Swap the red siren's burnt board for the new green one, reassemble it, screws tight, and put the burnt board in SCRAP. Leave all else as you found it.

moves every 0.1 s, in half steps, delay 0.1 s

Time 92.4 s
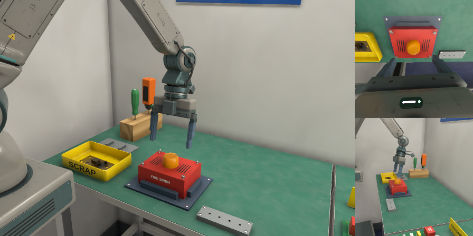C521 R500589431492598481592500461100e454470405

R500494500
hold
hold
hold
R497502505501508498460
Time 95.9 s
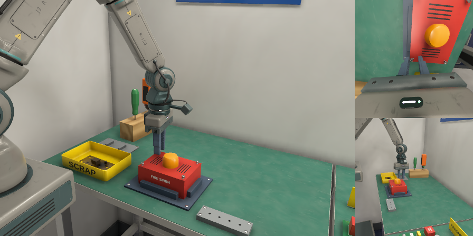C521 R491606449500600500469500405024e448475422

R498500492
R498500495
R497500496
hold
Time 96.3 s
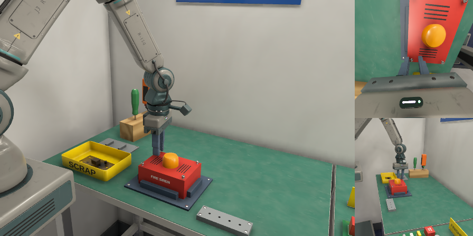C521 R491606448500600500469500405024e448474421

hold
hold
hold
R502500501
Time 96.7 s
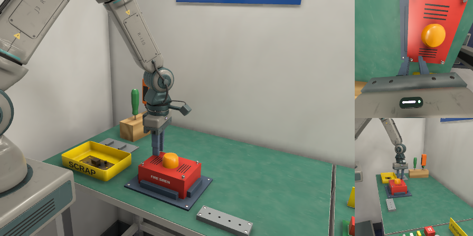C521 R491606448500600500469500405024e448474421

R502500505
R502500508
R504500509
R504500509
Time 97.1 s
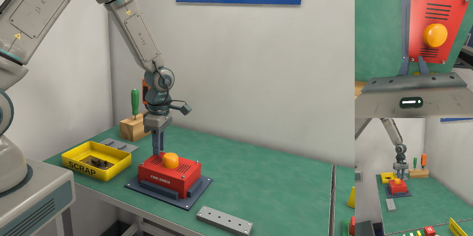C521 R491606449500600500469500405024e448474422

R504500509
R502500508
R502500508
R502500508
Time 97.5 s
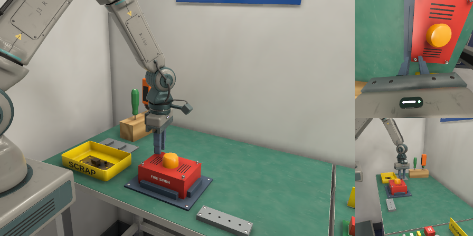C521 R492606450500600500469500405024e449475423

R502500508
R502500505
R501500503
hold
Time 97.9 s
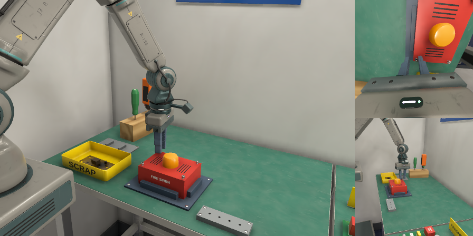C521 R492606452500600500469500405024e449476424

hold
R498496495
R496490491
R498476492
R500464496
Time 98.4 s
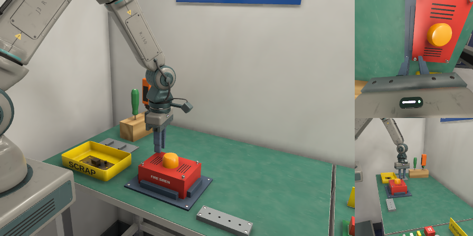C521 R492605451500600500469500405024e448475423

R500460496502494501500
R504462493501484503500
R505476487500470504500
R507488483502458505500
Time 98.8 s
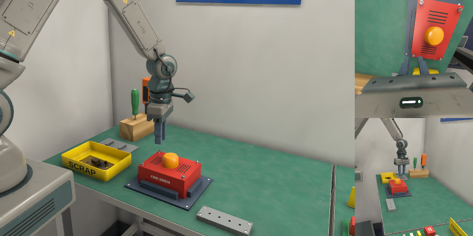C521 R492596449499600500477500403024e445471418

R510494478501450507500
R510492473500444509500
R510494473498440508500
R511494472498438508500
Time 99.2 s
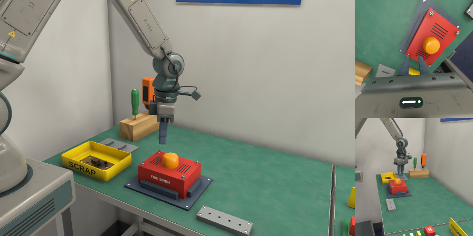C521 R494595445493600499516500401024e449470413

R511494472498438508500e523502474
R512492470496440507500
R512492470494440506500
R511494472493440508500
